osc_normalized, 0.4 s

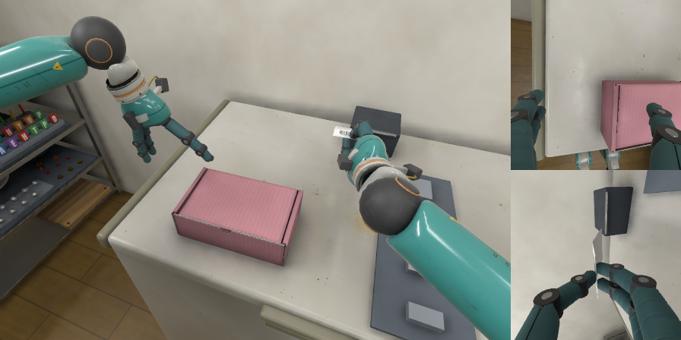R 742 -189 930, 94 20 -26, -27 0 -96, 0, tips 0 -7 146, 12 7 147, -12 7 147. L 624 147 896, 17 -24 -96, -3 -97 24, 126, tips 0 75 146, 12 -74 147, -12 -74 147. Base. Camera 244 -153 1269, 70 24 -68, 32 -95 0

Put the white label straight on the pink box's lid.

[-0.455, 0.378, 0.012, 0.009, 0.153, 0.017, 1.00, 0.000, 0.000, 0.000, 0.000, 0.000, 0.000, 0.000, 0.000, 0.000, 0.000, 0.000, 0.000, 0.000, 0.000, 0.000, -1.00, 0.000, 0.000, 0.000, 0.000, 0.000, 0.000, 0.000, 0.000, 0.000, 0.000, 0.000, 0.000]
